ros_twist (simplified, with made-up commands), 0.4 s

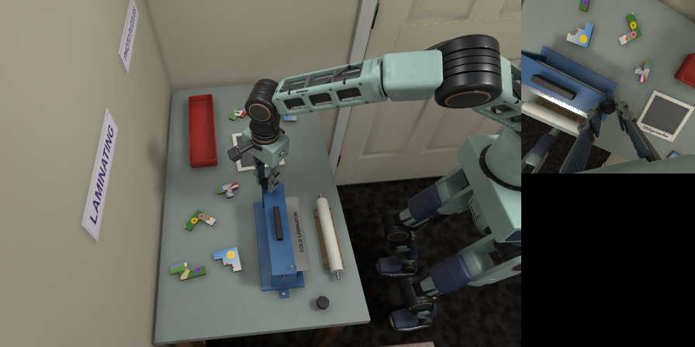R 633 -35 135, 0 1 -100, 71 -71 -1, 28. Base. Camera 654 501 925, -1 -58 -82, -100 5 -2

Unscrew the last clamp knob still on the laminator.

twist: {linear: {x: 0.001, y: -0.002, z: 0.002}, angular: {x: -0.02, y: -0.02, z: 2.09}}
gripper: {position: 0.017}
cmd_vel: {linear: {x: 0.000, y: 0.000}, angular: {z: 0.000}}
